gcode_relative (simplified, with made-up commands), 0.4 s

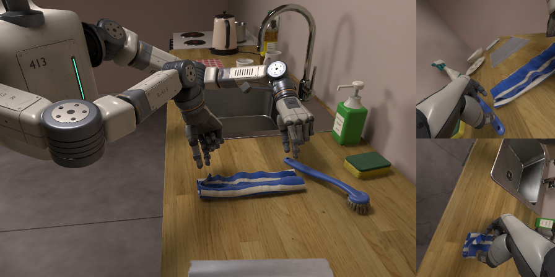R 371 143 68, 39 -38 -84, -16 87 -47, 25, tips 15 19 124, 15 75 125, 7 44 74, -10 41 64, -21 39 59. L 540 301 63, 24 -24 -94, -58 74 -33, 25, tips 15 -19 124, 15 -75 125, 7 -43 73, -10 -41 65, -21 -39 59. Camera 691 -353 484, -45 73 -51, 86 51 -3

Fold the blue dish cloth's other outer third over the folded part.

T1 G91 G1 X-12.1 Y-11.6 Z51.0 A9.7 B7.2 C-3.5 S25.2
T1 M100 (ring) 0.0 -1.0 1.0
T2 G91 G1 X8.5 Y10.6 Z50.3 A7.1 B8.2 C6.8 S24.7
T2 M100 (middle) -0.1 0.1 1.1
